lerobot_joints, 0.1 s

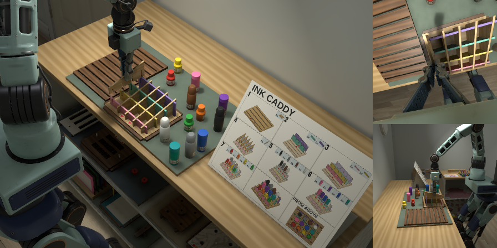R joints -57 33 -47 117 35 45 -11, 434 136 927, 0 0 -100, 0 -100 0, 4. Torso joints 370. Base. Camera -274 -828 1910, 51 48 -71, 72 -69 5
{"j1.pos": -57.4, "j2.pos": 32.8, "j3.pos": -47.4, "j4.pos": 116.9, "j5.pos": 34.5, "j6.pos": 44.7, "j7.pos": -11.0, "grip.pos": 3, "t1.pos": 370.2, "forward.pos": 0.0, "left.pos": 0.0, "turn_left.pos": 0.0}

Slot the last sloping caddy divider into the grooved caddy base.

{"j1.pos": -55.6, "j2.pos": 34.5, "j3.pos": -45.1, "j4.pos": 117.4, "j5.pos": 36.5, "j6.pos": 42.4, "j7.pos": -12.5, "grip.pos": 0, "t1.pos": 370.2, "forward.pos": 0.0, "left.pos": 0.0, "turn_left.pos": 0.0}
